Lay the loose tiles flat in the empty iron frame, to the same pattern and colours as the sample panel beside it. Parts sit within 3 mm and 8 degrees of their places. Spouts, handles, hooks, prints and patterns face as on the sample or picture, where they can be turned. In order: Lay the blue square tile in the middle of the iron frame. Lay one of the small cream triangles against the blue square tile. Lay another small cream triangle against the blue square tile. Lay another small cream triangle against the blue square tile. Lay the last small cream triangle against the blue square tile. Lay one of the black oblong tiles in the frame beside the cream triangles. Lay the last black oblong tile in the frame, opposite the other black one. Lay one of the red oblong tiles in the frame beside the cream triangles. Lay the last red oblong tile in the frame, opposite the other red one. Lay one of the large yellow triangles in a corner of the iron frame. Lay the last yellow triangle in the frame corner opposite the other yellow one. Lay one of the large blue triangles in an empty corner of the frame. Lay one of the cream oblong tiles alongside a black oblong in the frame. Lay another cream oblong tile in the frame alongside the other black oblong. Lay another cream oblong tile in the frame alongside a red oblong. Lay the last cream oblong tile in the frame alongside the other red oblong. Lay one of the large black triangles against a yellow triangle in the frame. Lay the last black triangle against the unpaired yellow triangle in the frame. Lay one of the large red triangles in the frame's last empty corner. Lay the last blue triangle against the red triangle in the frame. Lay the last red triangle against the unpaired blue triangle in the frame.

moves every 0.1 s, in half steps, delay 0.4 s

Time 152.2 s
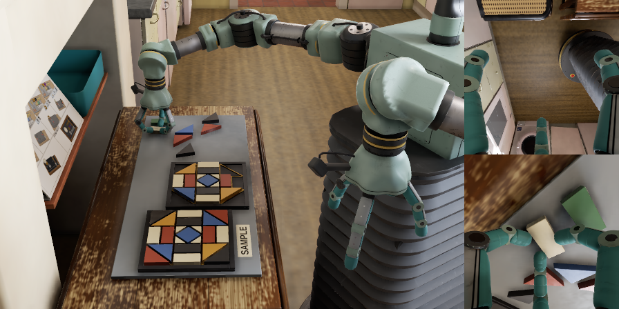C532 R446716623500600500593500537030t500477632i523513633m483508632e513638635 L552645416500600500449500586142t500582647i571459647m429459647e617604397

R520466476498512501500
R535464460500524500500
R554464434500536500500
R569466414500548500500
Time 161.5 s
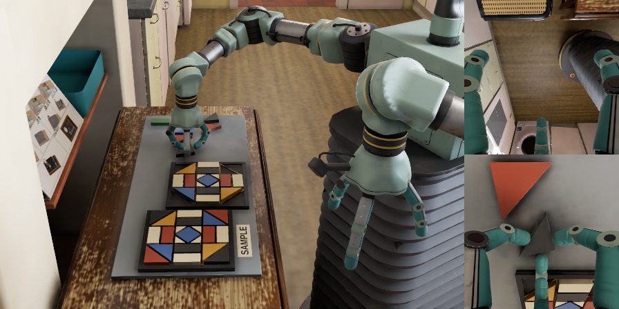C532 R470716593500600500588500452031t500477632i520512632m479512632e518638641 L552645416500600500449500586142t500582647i571459647m429459647e617605397

Rt500502498i496497497m505497497
Rt500502499i496498498m503498498
Ri497499499m502499498
hold
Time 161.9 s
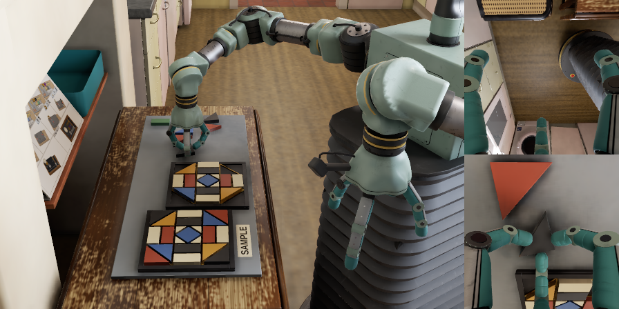C532 R470716593500600500588500452028t500477633i519511632m482511633e518638641 L552645416500600500449500586142t500582647i571459647m429459647e617605397

hold
R502492499i497498499
R502486499
R504478495i497498498
R509472491
R519468474500504500500m502498499e495490496
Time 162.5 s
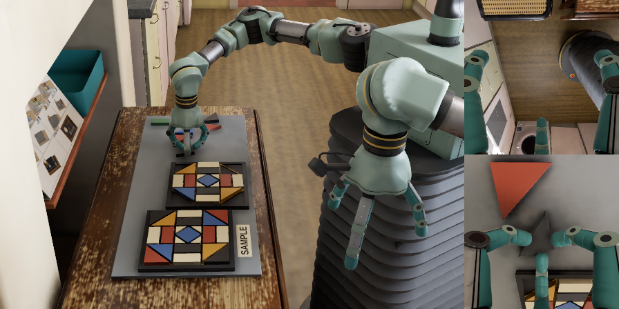C532 R470716593500600500588500452028t500477633i519511632m482511632e518638641 L552645416500600500449500586142t500582647i571459647m429459647e617605397

R529466455500506500500t500502498i497497498e487488489
R543464423500510500500e477492477
R558466399500512500500e466506463
R569476380500514500500e456512453
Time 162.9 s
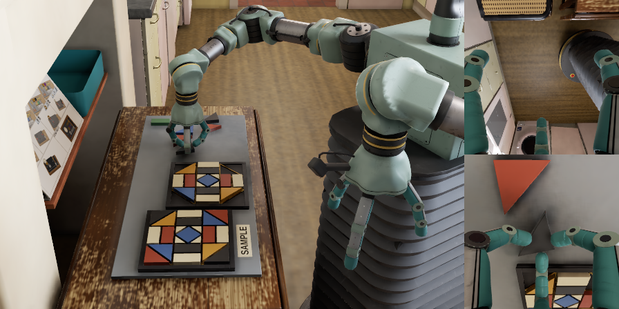C532 R471712592500600500588500452028t500477633i518511632m482511632e518637642 L552645416500600500449500586142t500582647i571459647m429459647e617605397

R574486373500516500500t500503499
R575494370500516500500
R575494370500516500500
R575500370499516498500t500503498
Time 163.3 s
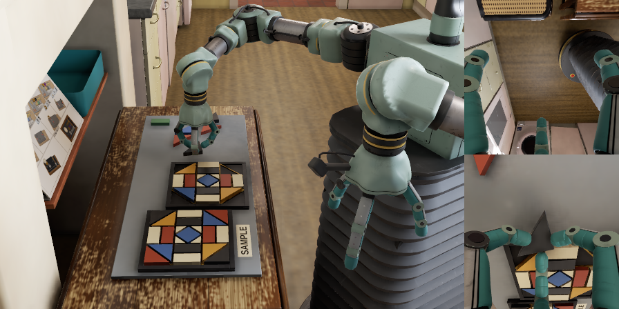C532 R480706576500600500584500445028t500477632i519511632m482511632e514636637 L552645416500600500449500586142t500582647i571459647m429459647e617604397

R574506373499516498500
R568510385499516498500
R558512402500512500500
R542512431500508500500
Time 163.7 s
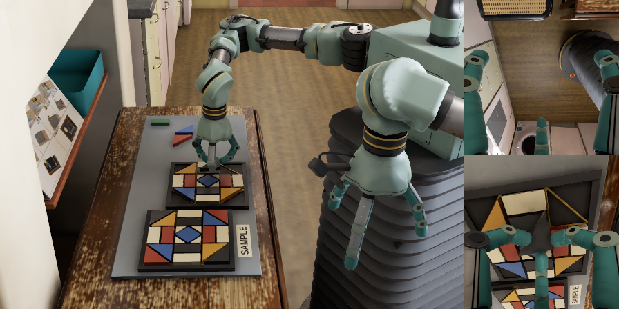C532 R493706553500600501578501437028t500477633i518511632m482511632e503640622 L552645416500600500449500586142t500582647i571459647m429459647e617605397

R527510459498506501500
R513506483
hold
hold
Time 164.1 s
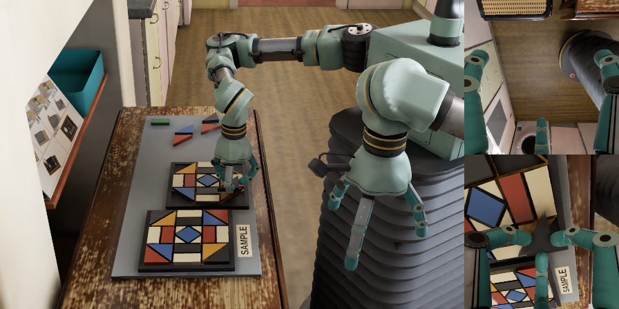C532 R504708534500600501573501432028t500477632i518511632m482511632e496646604 L552645416500600500449500586142t500582647i571459647m429459647e617605397

hold
hold
hold
hold
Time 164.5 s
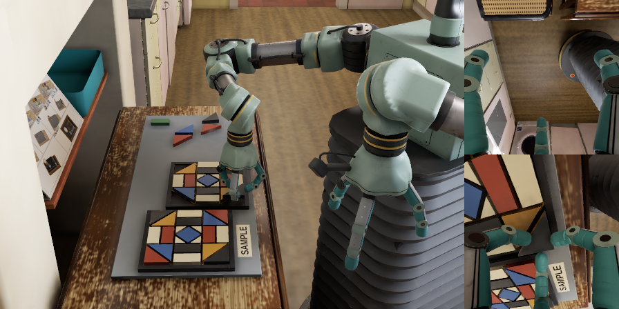C532 R505709532500600500572500430028t500477632i518511632m482511632e496648602 L552645416500600500449500586142t500582647i571459647m429459647e617605397

R501498502
R500498503
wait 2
Rt500504498i497496497m502497499
hold
R503498500
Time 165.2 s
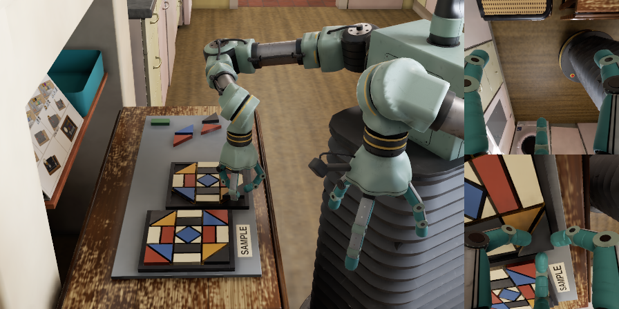C532 R505710532500600500572500430028t500477632i518511632m482511632e496648602 L552645416500600500449500586142t500582647i571459647m429459647e617605397

R503502500500498500500
R503506500
R503510500
R503512500
R503512500
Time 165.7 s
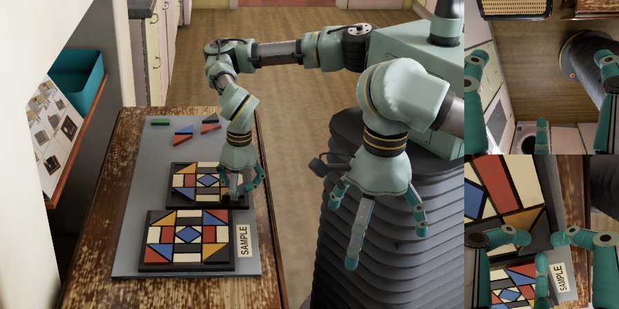C532 R505710532500600500572500430028t500476632i519511632m482510632e496648602 L552645416500600500449500586142t500582647i571459647m429459647e617605397

R501510502
R501506502
hold
hold
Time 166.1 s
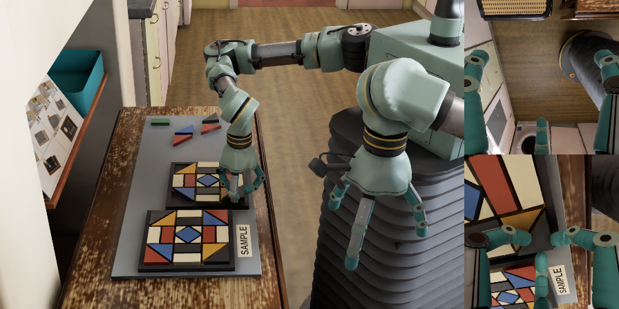C532 R505712532500600500572500431028t500476633i519511632m482510632e496649602 L552645416500600500449500586142t500582647i571459647m429459647e617605397

hold
Rt500503498i498497498m501498499
Rt500501500i499499500m500499500
Rt500499500i501500500m499500500
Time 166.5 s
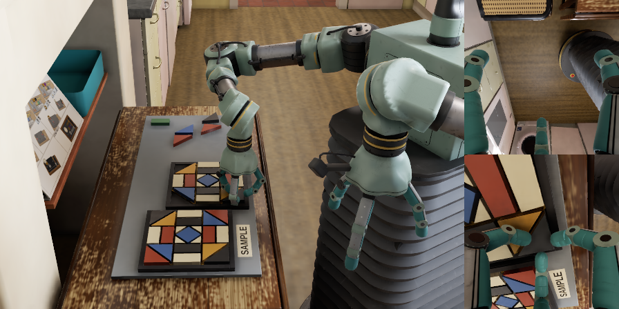C532 R505713532500600500572500431028t500476632i519511632m482510632e496650602 L552645416500600500449500586142t500582647i571459647m429459647e617605397

Rt500498500i502501500m498501500
Rt500497500m498502500
Rt500499500i502502500m497502500
Ri502501500
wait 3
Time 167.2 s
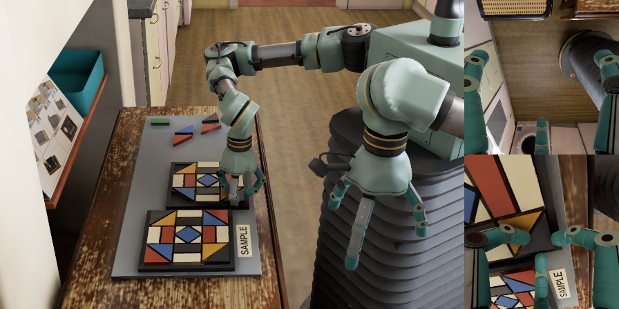C532 R505713532500600500572500431033t500474633i520511632m480512632e496650602 L552645416500600500449500586142t500582647i571459647m429459647e617605397

R501496502
R502488503
R501480509
R499476526500498500500
R495478548
R489486581500496500500
R485492606500496500500
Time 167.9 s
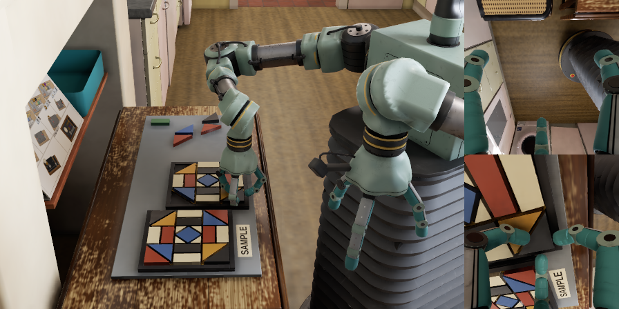C532 R505712532500600500572500431034t500475633i522512632m478512632e496649602 L552645416500600500449500586142t500582647i571459647m429459647e617605397

R482498626500496500500
R481498632500494500500
R480498634
R480496634500494500500
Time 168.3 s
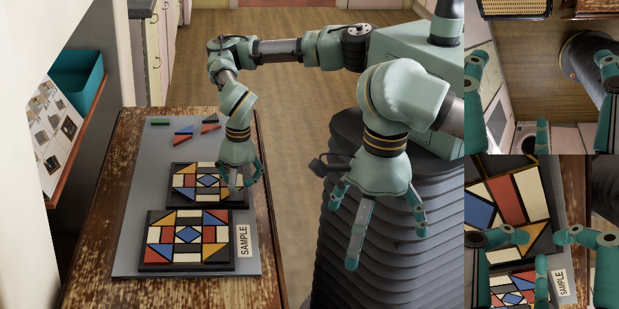C532 R504709542500600500573500432034t500475633i522512632m478512632e500645615 L552645416500600500449500586142t500582647i571459647m429459647e617605397

R482498636502494499500
R480498634502494499500
R480498634501494502500
R482496633501494502500
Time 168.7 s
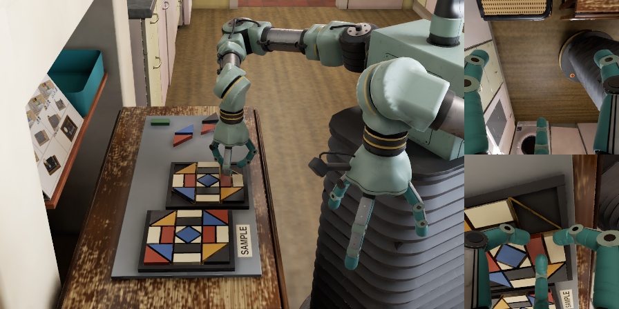C532 R500709565500600500575500434034t500475633i522512632m478512632e514640636 L552645416500600500449500586142t500582647i571459647m429459647e617605397

R483496635501494502500
R483498635
R480498634500496500500
R480498634500494500500e558478530
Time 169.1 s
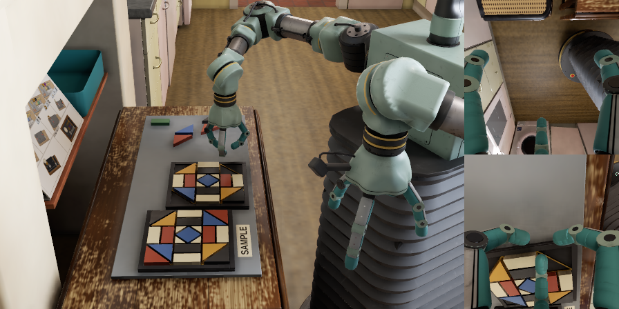C532 R496709589500600500578500437034t500475633i522512632m478512632e530632651 L552645416500600500449500586142t500582647i571459647m429459647e617605397

R480500634
R481502632501494502500
R484508619501494502500
R488510600
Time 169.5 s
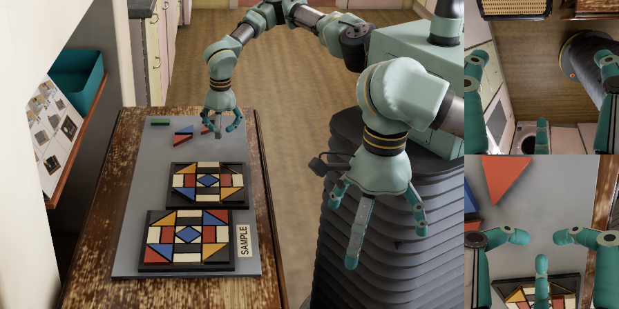C532 R492709613500600500580500440034t500475633i522512632m478512632e543626659 L552645416500600500449500586142t500582647i571459647m429459647e617605397

R491510570
R496508542
R498504518
hold
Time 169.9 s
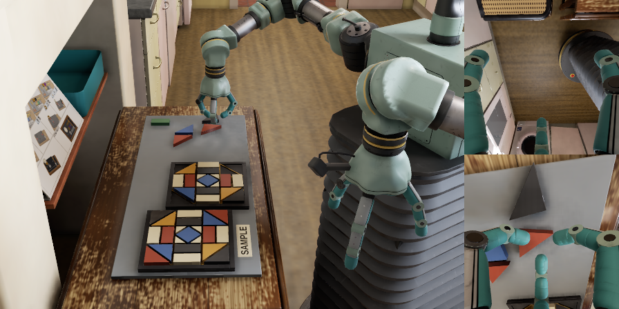C532 R489711636500600500582500443034t500475633i522512632m478512632e549624661 L552645416500600500449500586142t500582647i571459647m429459647e617604397

hold
R502496499500498500500
hold
hold
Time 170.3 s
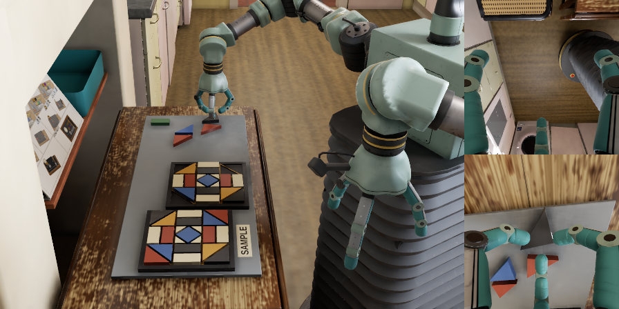C532 R487713644500600500582500443034t500475633i522512632m478512632e549623661 L552645416500600500449500586142t500582647i571459647m429459647e617604397

hold
hold
hold
R503498498
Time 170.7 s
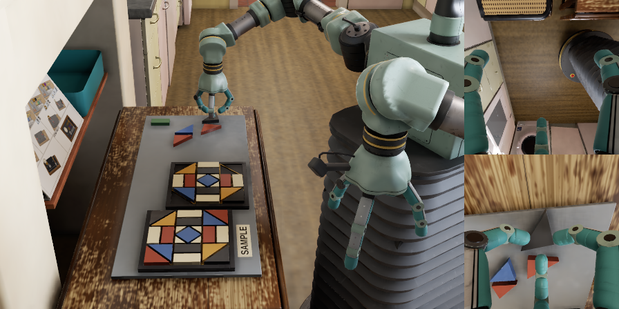C532 R487713644500600500583500444034t500475633i522512632m478512632e549623661 L552645416500600500449500586142t500582647i571459647m429459647e617604397

hold
R503496498
R503496498
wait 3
R503504500
R501510502500502500500
R503514500
R503512500
R502508499
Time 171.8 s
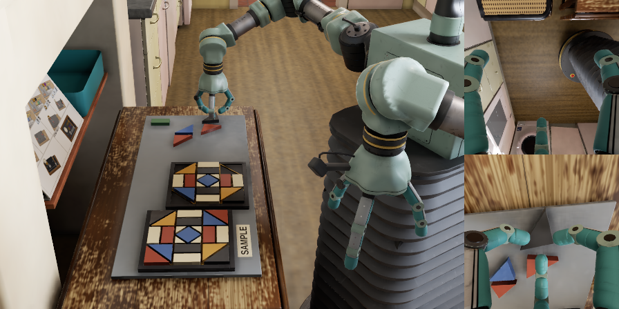C532 R487713644500600500583500444034t500475633i522512632m478512632e549623661 L552645416500600500449500586142t500582647i571459647m429459647e617604397

R502504499
hold
hold
hold
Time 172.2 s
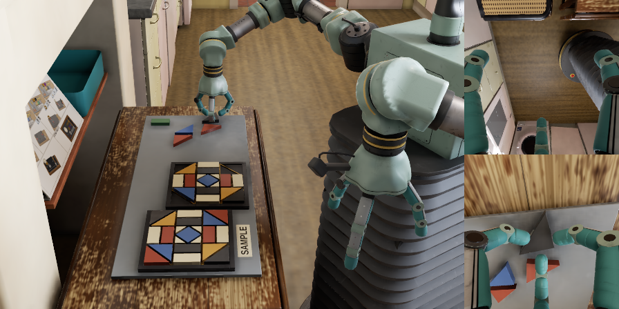C532 R487715644500600500582500443034t500475633i522512632m478512632e548624661 L552645416500600500449500586142t500582647i571459647m429459647e617604397

Rt500505500i497499500m504498500
Rt500506500i496498500
Rm504498500
Rt500499500i500500501m501500500
Rt500501498i497498498m503498498
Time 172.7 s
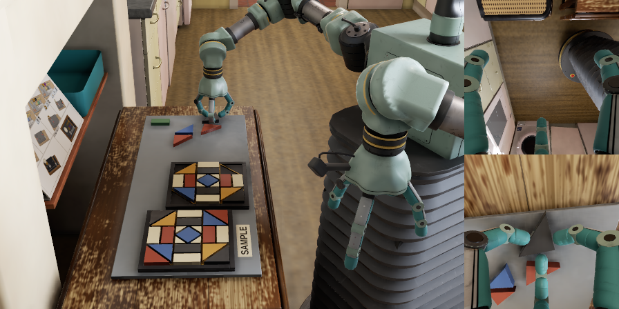C532 R487716644500600500582500443033t500475633i521512632m479512632e548624661 L552645416500600500449500586142t500582647i571459647m429459647e617604397

Rt500502498i495497497m505497497
hold
Rt500503499
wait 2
R503492500
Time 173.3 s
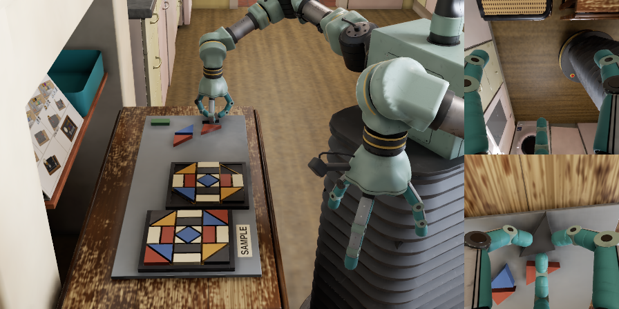C532 R487716644500600500582500443028t500478632i520511633m481511633e548624661 L552645416500600500449500586142t500582647i571459647m429459647e617604397

R503486500
R502478499501498502500
R501470494501494502500
R497466482500482500500
R493466470500466500500
R488466452500446500500e484508494
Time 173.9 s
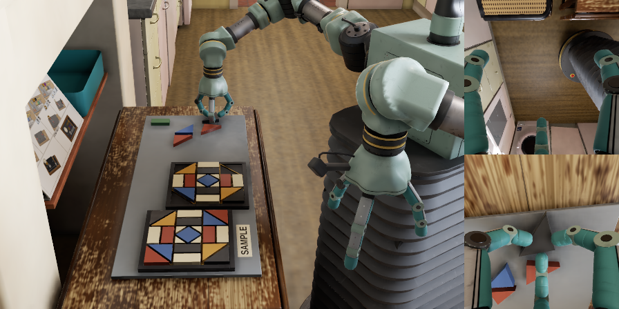C532 R487715644500600500582500443028t500478633i519511633m481511633e548624661 L552645416500600500449500586142t500582647i571459647m429459647e617604397

R485468437500428500500
R481474425500416500500
R479484422500410500500
R479492419500408500500
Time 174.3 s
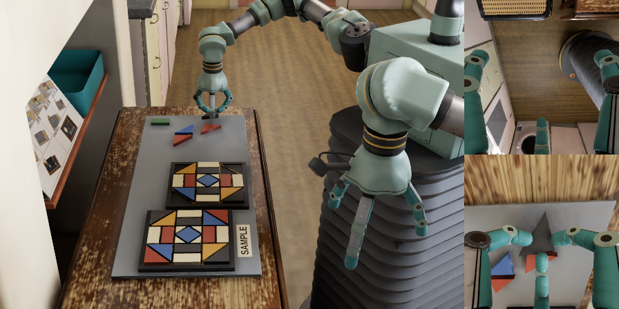C532 R486710641500600500589500454028t500478633i519511632m481511632e548623661 L552645416500600500449500586142t500582647i571459647m429459647e617604397

R477496420500406500500
R479496419500406500500
R479496419500406500500
R479496419500408500500
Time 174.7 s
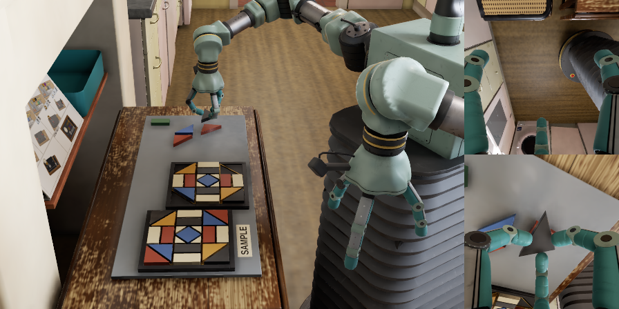C532 R483706628500600500600500504028t500478633i519511632m481511632e541625658 L552645416500600500449500586142t500582647i571459647m429459647e617604397

R479498419498408501500t500504497i497497498m504497498
R477498420498408501500
R479496419498406501500
R477496420500406500500
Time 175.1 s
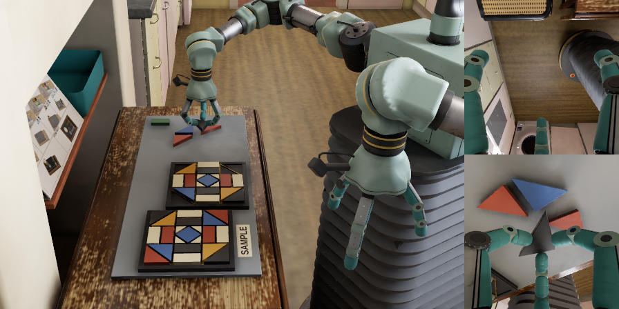C532 R479706613500600500581500558028t500478633i519511632m481511632e532630653 L552645416500600500449500586142t500582647i571459647m429459647e617604397

R479496419500406500500
R480496421500408500500e443516447
R479496419500406503500e446514445
R479500422500406503500e447510442
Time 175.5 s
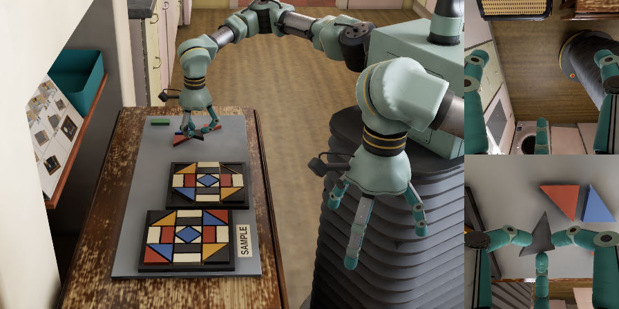C532 R474706599500600500537500593028t500478632i519511632m481511633e524635646 L552645416500600500449500586142t500582647i571459647m429459647e617604397

R479506422500408500500e450518440
R482510430500418500500e454514442
R486512439500430500500
R490512458500450500500
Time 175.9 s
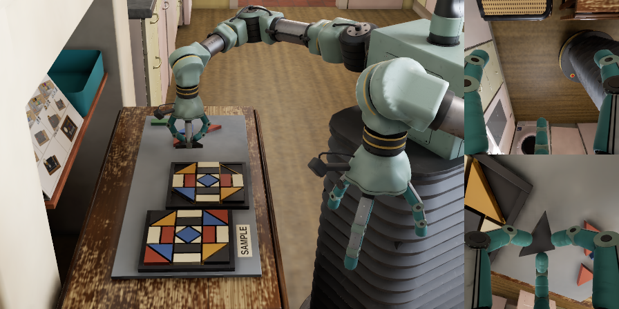C532 R470706585500600500480500598028t500478632i519511632m481511633e514638637 L552645416500600500449500586142t500582647i571459647m429459647e617604397

R494508475498468501500
R499504488
hold
R503498500500500500500
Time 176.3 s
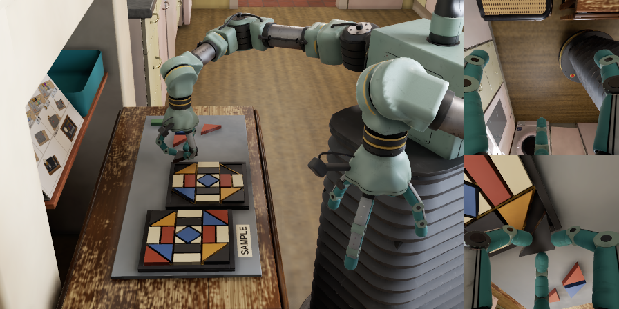C532 R467708572500600500436500577028t500478632i519511632m481511633e508640628 L552645416500600500449500586142t500582647i571459647m429459647e617604397

hold
Rt500504498i498496499m503496498
hold
hold
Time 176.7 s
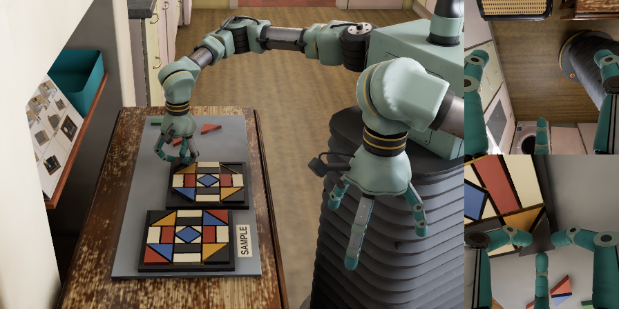C532 R466710570500600499429501570028t500478632i519511632m481511633e507640627 L552645416500600500449500586142t500582647i571459647m429459647e617604397

hold
hold
hold
R503502500
R503506500
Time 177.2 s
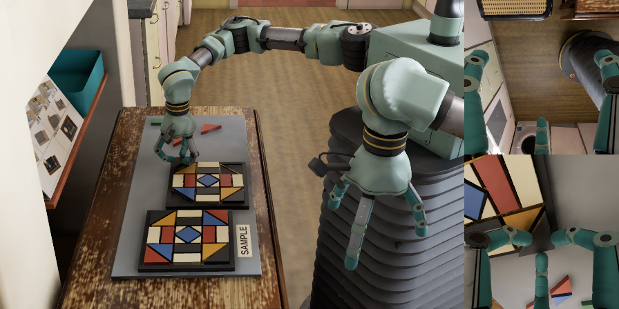C532 R466710570500600499429501570028t500478632i520511633m481511633e507640627 L552645416500600500449500586142t500582647i571459647m429459647e617604397

R503510500
R503512500
R503512500
R503510500
hold
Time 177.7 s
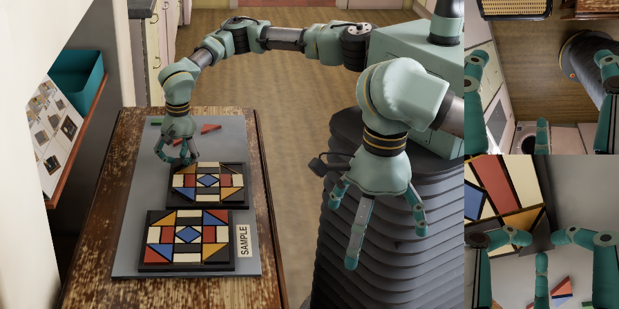C532 R466711570500600499429501570028t500478632i520510633m481511633e507641627 L552645416500600500449500586142t500582647i571459647m429459647e617604397

hold
hold
R502494499500498500500
Ri496498498m503496498
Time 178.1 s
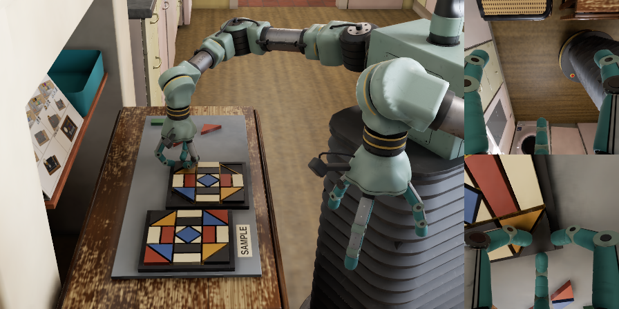C532 R466713570500600499429501570028t500478632i520510633m481511633e507642627 L552645416500600500449500586142t500582647i571459647m429459647e617604397

R500494497
R500496497500498500500
hold
R502498499
hold
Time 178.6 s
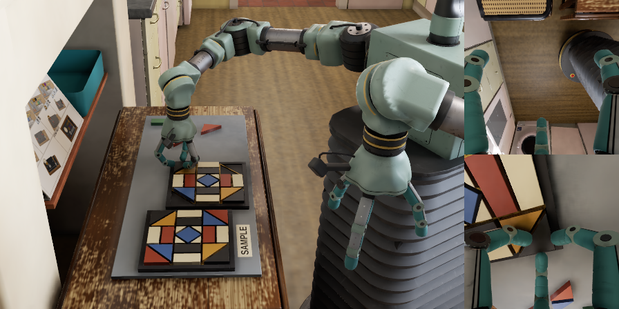C532 R466713570500600499428501569028t500478632i520511633m481511633e507641627 L552645416500600500449500586142t500582647i571459647m429459647e617604397

hold
R503498500t500502499i498499499m502498499
Rt500499500i499500500m501500500
Rt500498500i501501500m499501500
Rt500497500i503502500m497502500
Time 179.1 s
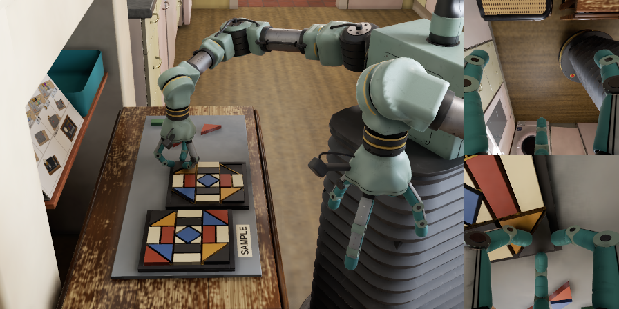C532 R466713570500600499427501569028t500478632i519511633m481510633e507642627 L552645416500600500449500586142t500582647i571459647m429459647e617604397

hold
hold
hold
hold
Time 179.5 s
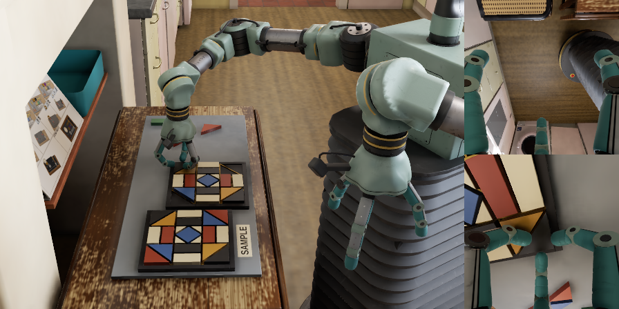C532 R466713570500600499427501569031t500476633i520512633m480511633e507642627 L552645416500600500449500586142t500582647i571459647m429459647e617604397

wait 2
R503492500
R504484502
R508478514501502502500
R512476533
R520480559500506500500
R527488586500508500500
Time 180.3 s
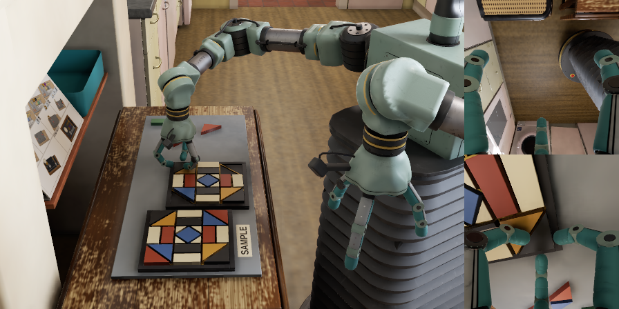C532 R466713570500600499427501569035t500475633i522513633m478512633e507641627 L552645416500600500449500586142t500582647i571459647m429459647e617604397

R535494608500510500500
R537498621500510500500
R540496624500512500500
R540496624500512500500
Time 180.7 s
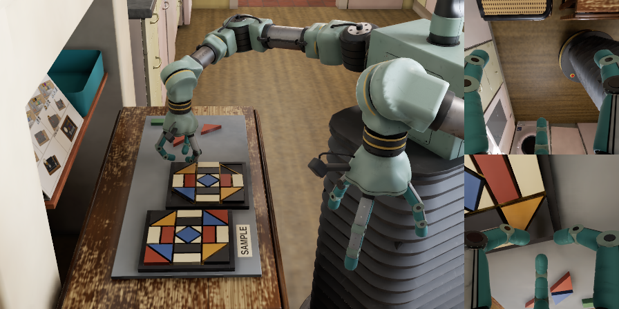C532 R468709577500600500429500571035t500475633i522513633m478512633e512639634 L552645416500600500449500586142t500582647i571459647m429459647e617604397

R541498626500512500500
R541502626500512500500
R539506620500510500500
R534510603502510499500
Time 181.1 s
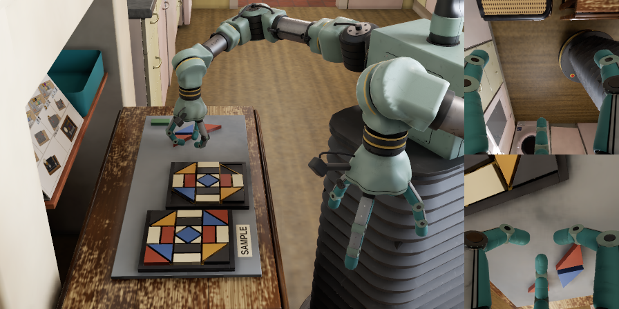C532 R474709598500600500434500575035t500475633i522513633m478512633e525633648 L552645416500600500449500586142t500582647i571459647m429459647e617604397

R525510580
R518510553500504500500
R511508529500502500500
hold
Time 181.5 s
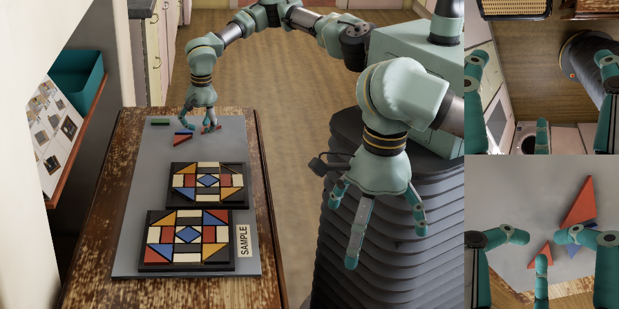C532 R481710620500600499439500579035t500475633i522513633m478512633e539627657 L552645416500600500449500586142t500582647i571459647m429459647e617604397

hold
hold
R502504499
R500510497
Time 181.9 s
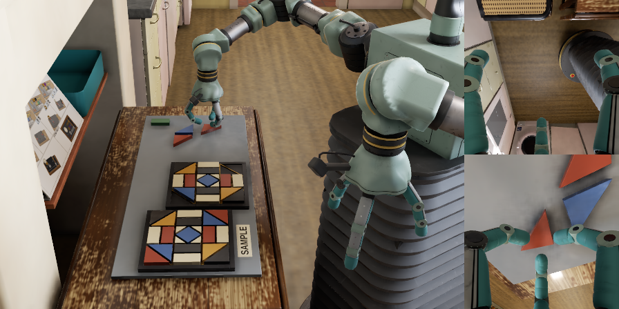C532 R484712629500600499441501581035t500475633i522513633m478512633e542626658 L552645416500600500449500586142t500582647i571459647m429459647e617604397

R500514497
R500510500
R502506499
R503502500
R503500498
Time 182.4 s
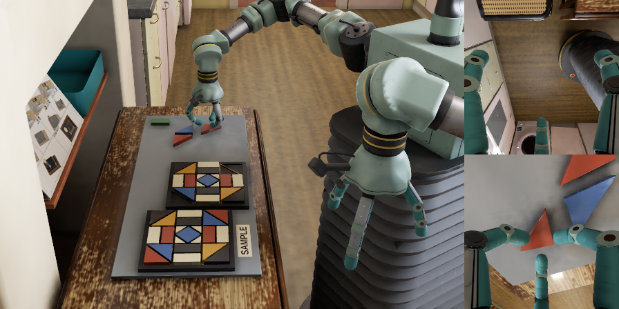C532 R484714629500600500441501581035t500475633i522513633m478512633e541626658 L552645416500600500449500586142t500582647i571459647m429459647e617604397

hold
R502498499
hold
hold
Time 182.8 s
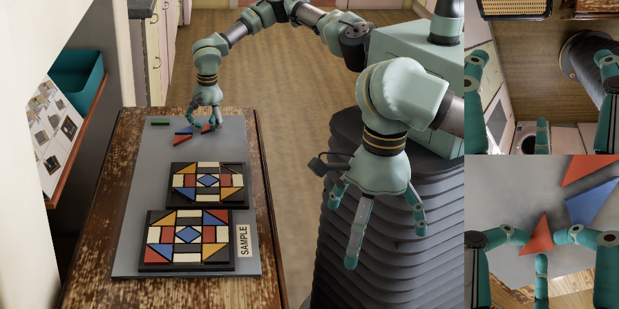C532 R483716629500600500441500581035t500475633i522513633m478512633e541627658 L552645416500600500449500586142t500582647i571459647m429459647e617604397

Rt500506500i495497499m505497499
hold
Rt500506500m505497500
Rt500499500i499500500m501500500
Rt500501498i496498497m504498497
Rt500502497i495497496m505497496
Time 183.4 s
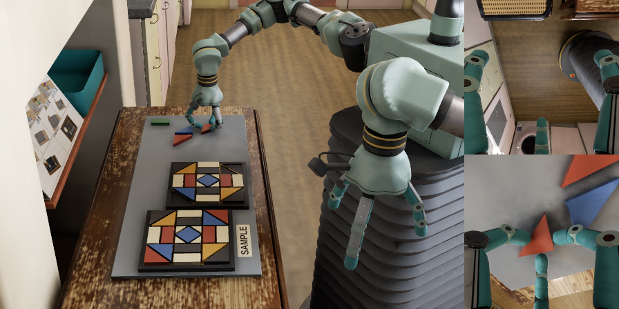C532 R483716629500600500441500581029t500478633i520511633m480511633e541627658 L552645416500600500449500586142t500582647i571459647m429459647e617604397

Rt500503498i495497497
Rt500504498
hold
hold
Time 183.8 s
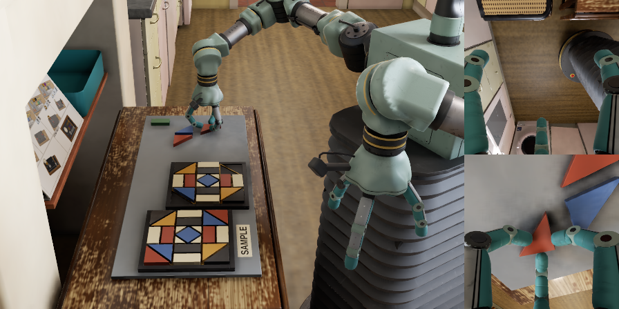C532 R483716629500600500441500581028t500478632i519511632m481511633e541627658 L552645416500600500449500586142t500582647i571459647m429459647e617604397

R503492500
R502486499
R503476498500502500500
R506470491500506500500
R511466475500518500500
R517466456500530500500
